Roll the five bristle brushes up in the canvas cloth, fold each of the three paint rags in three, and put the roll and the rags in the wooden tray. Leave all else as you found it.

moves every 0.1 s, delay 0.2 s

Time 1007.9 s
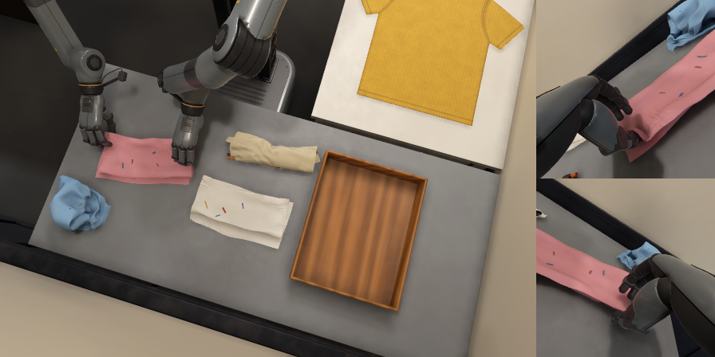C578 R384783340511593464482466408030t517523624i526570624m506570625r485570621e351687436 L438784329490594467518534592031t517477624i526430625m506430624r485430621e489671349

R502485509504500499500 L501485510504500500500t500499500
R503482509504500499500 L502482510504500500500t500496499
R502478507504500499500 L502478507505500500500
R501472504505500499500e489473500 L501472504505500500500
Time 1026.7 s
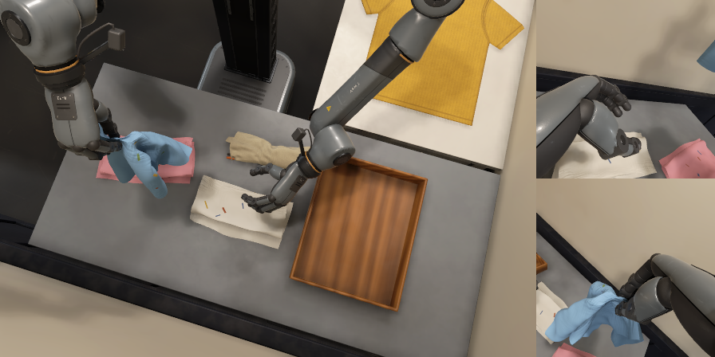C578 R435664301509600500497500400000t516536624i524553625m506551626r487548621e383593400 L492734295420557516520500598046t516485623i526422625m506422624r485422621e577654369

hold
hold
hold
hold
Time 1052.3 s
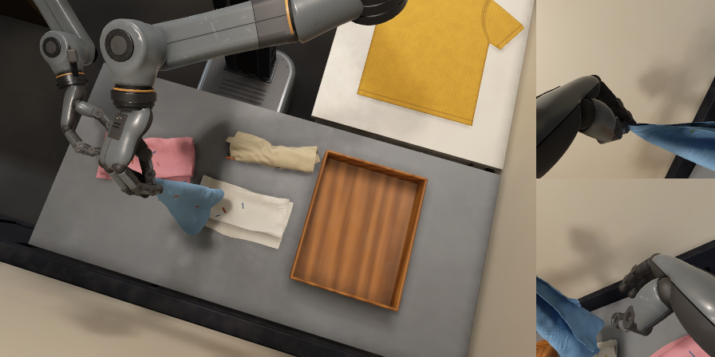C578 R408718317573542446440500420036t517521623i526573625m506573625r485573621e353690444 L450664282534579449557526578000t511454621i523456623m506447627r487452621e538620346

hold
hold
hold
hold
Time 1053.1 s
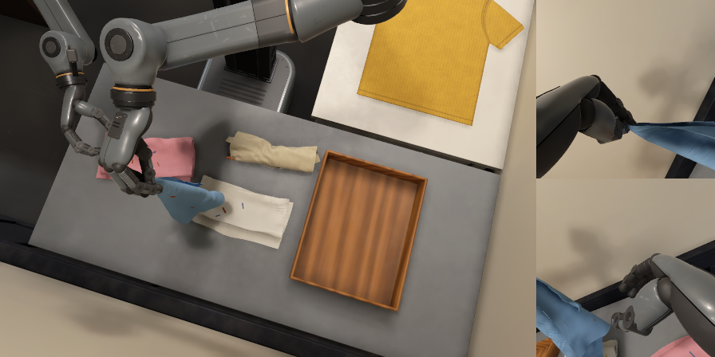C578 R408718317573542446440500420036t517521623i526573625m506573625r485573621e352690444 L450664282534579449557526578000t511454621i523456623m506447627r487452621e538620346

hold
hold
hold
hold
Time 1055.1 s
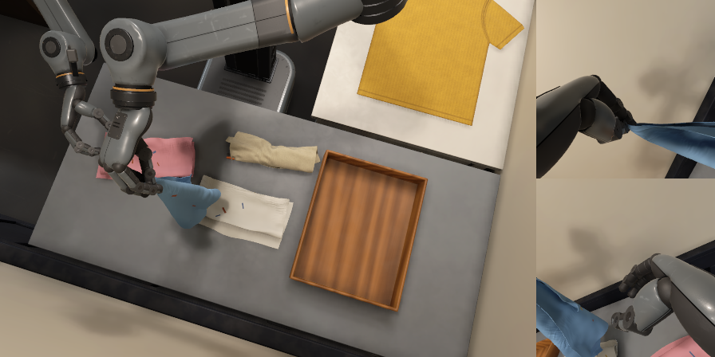C578 R408718317573542446440500420036t517521623i526573625m506573625r485573621e352690444 L450664282534579449557526578000t511454621i523456623m506447627r487452621e538620346

hold
hold
hold
hold
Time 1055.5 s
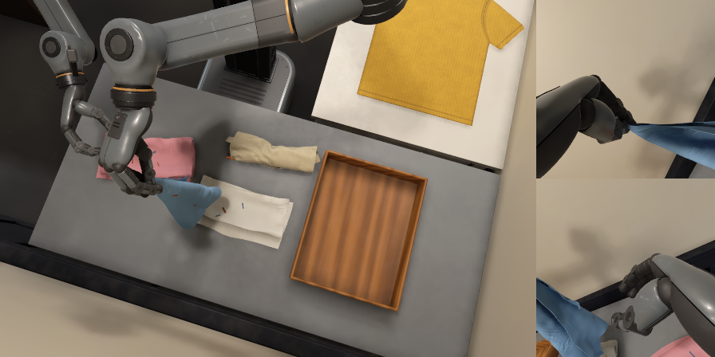C578 R408718317573542446440500420036t517521623i526573625m506573625r485573621e352690444 L450664282534579449557526578000t511454621i523456623m506447627r487452621e538620346

hold
hold
hold
hold
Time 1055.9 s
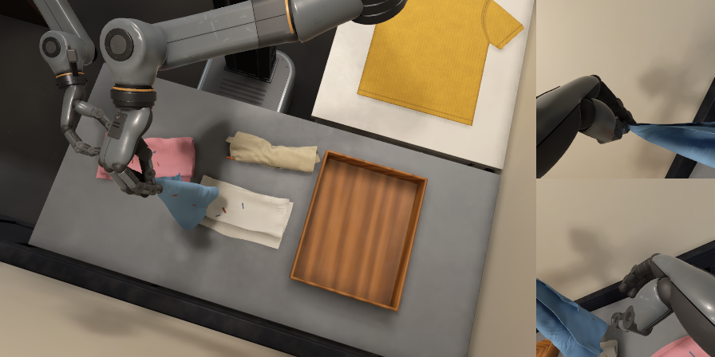C578 R408718317573542446440500420036t517521623i526573625m506573625r485573621e352690444 L450664282534579449557526578000t511454621i523456623m506447627r487452621e538620346

hold
hold
hold
hold
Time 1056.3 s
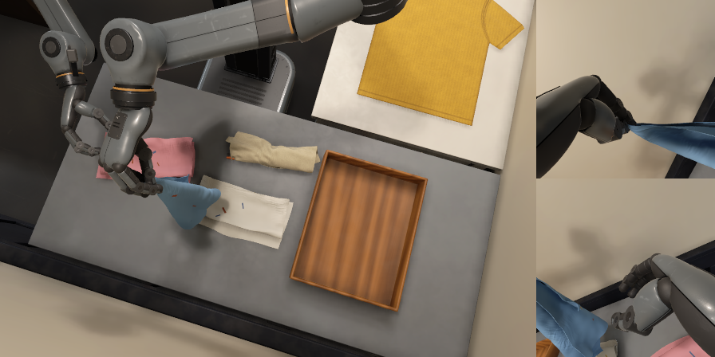C578 R408718317573542446440500420036t517521623i526573625m506573625r485573621e352690444 L450664282534579449557526578000t511454621i523456623m506447627r487452621e538620346

hold
hold
hold
hold
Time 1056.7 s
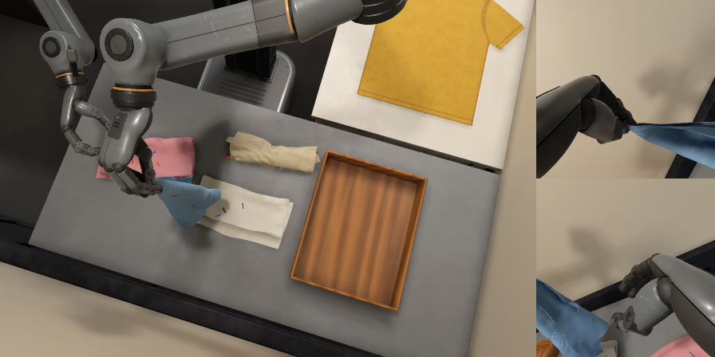C578 R408718317573542446440500420036t517521623i526573625m506573625r485573621e352690444 L450664282534579449557526578000t511454621i523456623m506447627r487452621e538620346

hold
hold
hold
hold
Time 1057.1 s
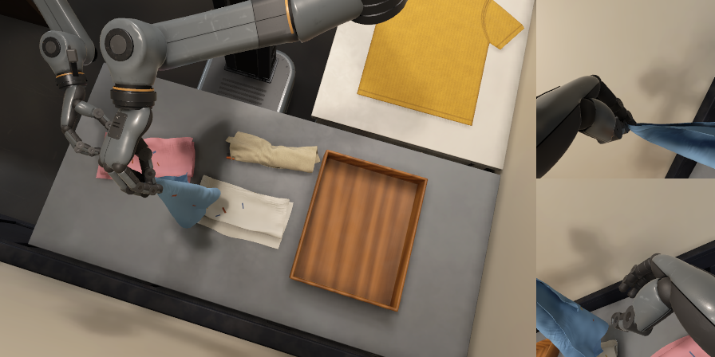C578 R408718317573542446440500420036t517521623i526573625m506573625r485573621e352690444 L450664282534579449557526578000t511454621i523456623m506447627r487452621e538620346

hold
hold
hold
hold
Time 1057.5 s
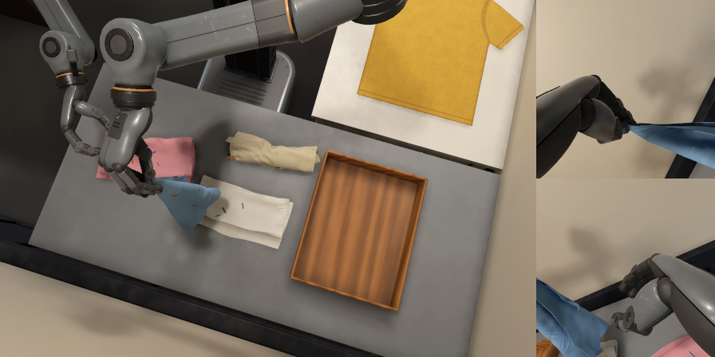C578 R408718317573542446440500420036t517521623i526573625m506573625r485573621e352690444 L450664282534579449557526578000t511454621i523456623m506447627r487452621e538620346

hold
R501500500t500503500i500497500m500497500r500497500 L500500500500499500500
R502500500500501500500t500507499i500496499m500498499 L500499501500498501500
R504500499499502500500t500502500i500498500m500498500r500499500 L501499501500497501500
R505499498499502500500t500506499i500496499m500498499r500499500 L501500501501497501500
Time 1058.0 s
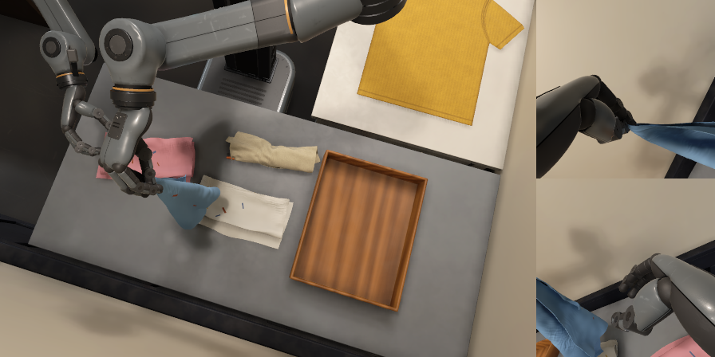C578 R408718317573542446440500420033t517522623i526572625m506572625r485572621e353690444 L450664282534579449557526578000t511454621i523456623m506447627r487452621e537620345

R506499498500503500500t501512497i499492498m500496499 L501500501501495501500
R508499498500504499500t500498500i500501500m500499500 L502499501500494501500
R510500497499505499500m500501501 L501499501500493501500
R510501496499505499500 L502499501500492501500
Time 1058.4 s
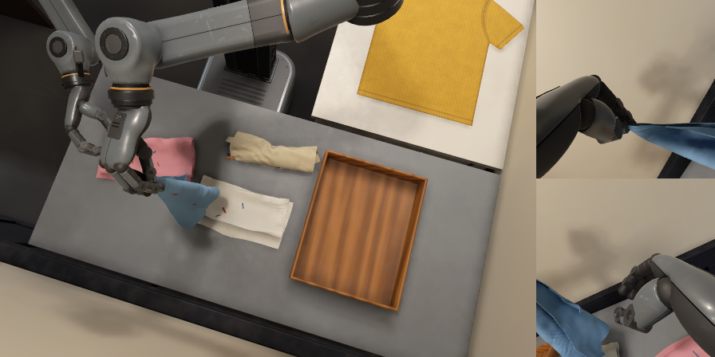C578 R411717316571542443437500422019t517531622i525565623m506568624r485570621e354692443 L451664283536580452551526582000t511454621i523456623m506447627r487452621e536620345

R511500496499505499500t500497501 L502499501501492502500
R511500497499505500500 L502500502501492502500
R511500497499505500500 L502500502500491501500t508480491
R511499496499505499500 L502499501500491502500
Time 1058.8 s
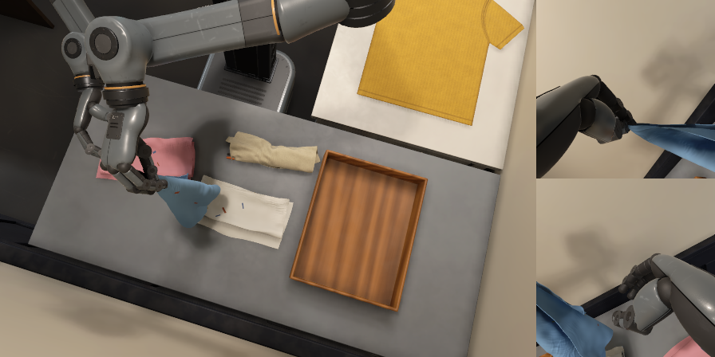C578 R415717314567540437431500427030t517523623i526570624m506570625r485570621e359698442 L452664283539581457541527587000t511454621i523456623m506447627r487452621e533620344

R510499496499505499500e511510494 L501499501501492502500
R510500497499505499500e510509494 L502500501501492501500
R511500497499505499500e512510494 L502499501500492501500e492497500
R512499496499505499500e514510494 L502499502500492502500
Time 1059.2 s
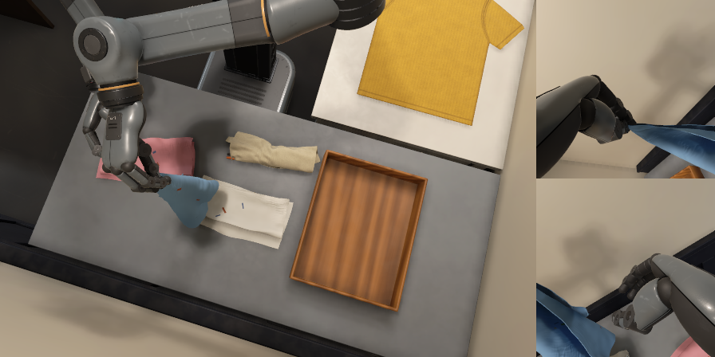C578 R419717312562538431426499433030t517524624i526570624m506570625r485570621e364703440 L453664284542583463528527592000t511454621i523456623m506447627r487452621e530620343

R511499496499505500500e515510494 L503499502500492502500
R511500497499505500500 L503499501500492502500
R511500497499505499500 L502499501501492502500
R511499496499504499500 L502500501501492501500
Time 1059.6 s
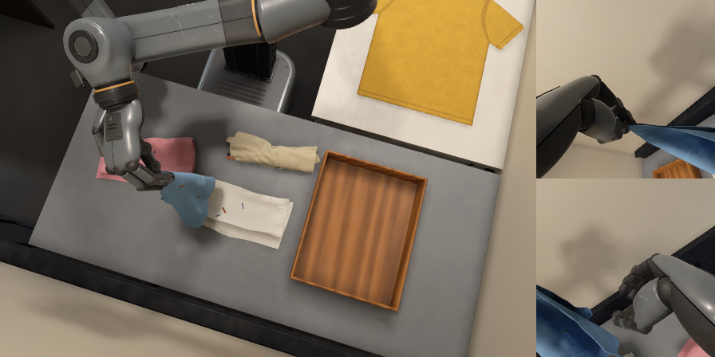C578 R424717311557537426421499439030t517524624i526570624m506570625r485570621e370708437 L454664285544584468516527595000t511454621i523456623m506447627r487452621e527620343

R510499496499504499500 L502500501500492501500
R508499497500504499500 L501499501500493501500
R507500498500503499500 L501499501500494501500
R506500499499503500500 L501499501500496501500
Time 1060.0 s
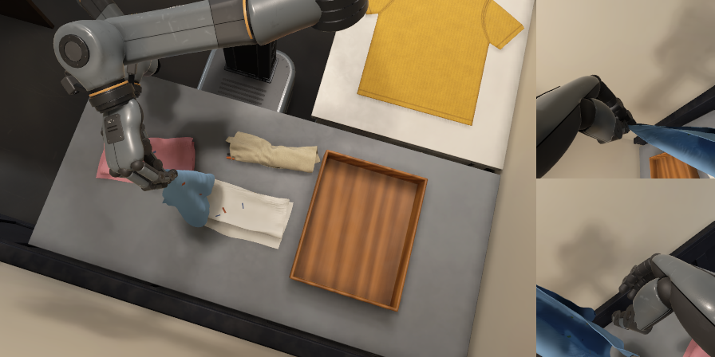C578 R428717309552535422417500444030t517524624i526570624m506570625r485570621e377712435 L455664286546585474504527596000t511454621i523456623m506447627r487452621e524620343

R504500499 L501500501501497501500
R503500499500501500500
L500500500500499500500
hold
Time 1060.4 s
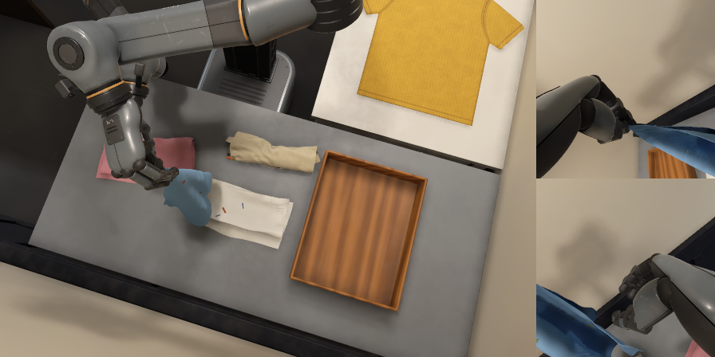C578 R430717308549534420415500447030t517524624i526570624m506570625r485570621e381714434 L455664286546586478498526597000t512454621i523456623m506447627r487452621e522620342

hold
hold
hold
hold
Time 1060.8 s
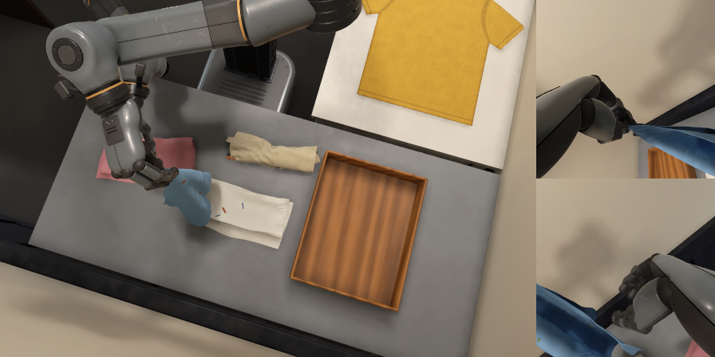C578 R430717308549534420415500448030t517524624i526570624m506570625r485570621e381714433 L455664286546586478497526597000t512454621i523456623m506447627r487452621e522621342

hold
hold
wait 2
R500500495
R499501488500499500500
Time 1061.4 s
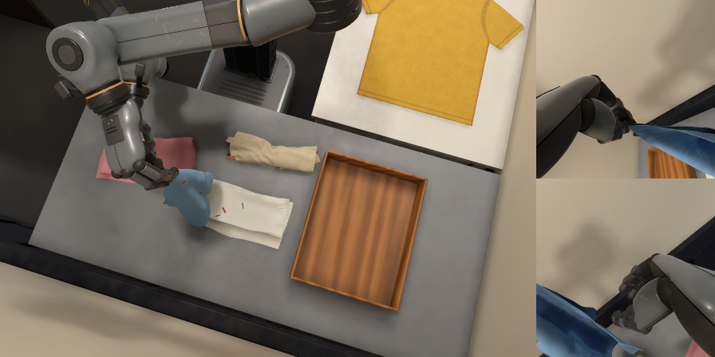C578 R430717308549534420415500448030t517524624i526570624m506570625r485570621e381714433 L455664286546586478497526597000t512454621i523456623m506447627r487452621e522620342

R499504479e509501487
R500505473500498500500e514502484
R503506474e512500482
R506506478500499500500
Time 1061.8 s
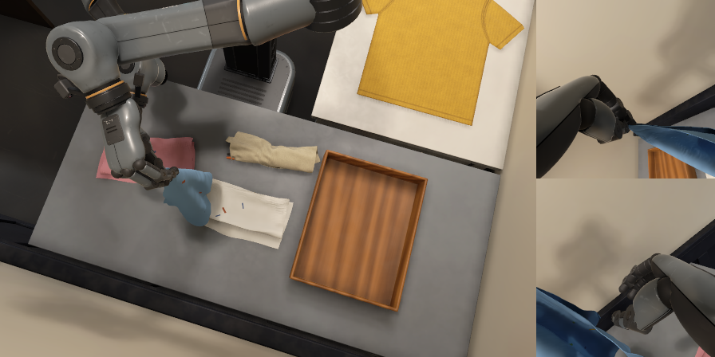C578 R430718301550534421416500446030t517524624i526570624m506570625r485570621e383714430 L455664286546586478497526597000t512454621i523456623m506447627r487452621e522620342

R510506482
R511506486
R510505490
R507503493e511502495
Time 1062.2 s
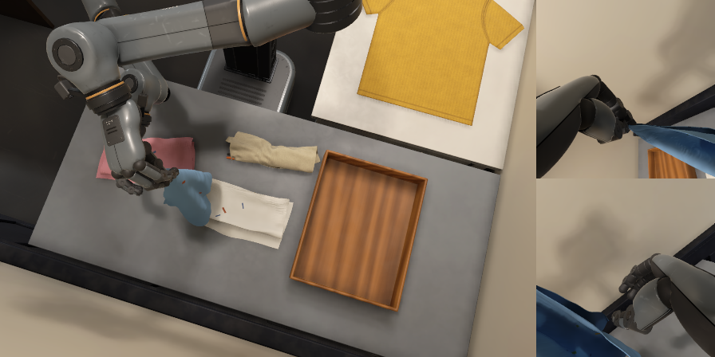C578 R434720292552534422417500445030t517524624i526570624m506570625r485570621e388714422 L455664286546586478497526597000t512454621i523456623m506447627r487452621e522620342

R504502497e508503499
hold
hold
hold
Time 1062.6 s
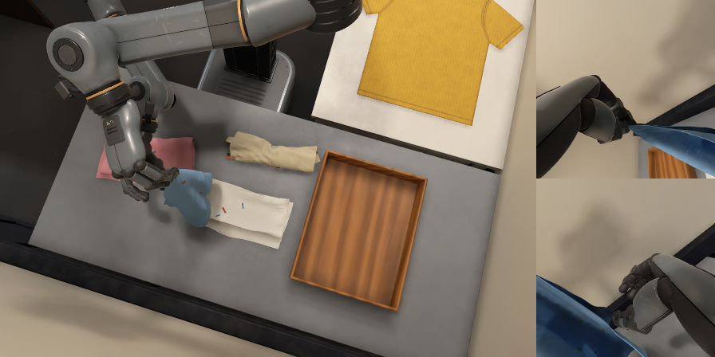C578 R436722289552534422417500445030t517524624i526570624m506570625r485570621e393714419 L455664286546586478497526597000t512454621i523456623m506447627r487452621e522621342

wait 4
R501500499
R502501497
R505502494
R506503492
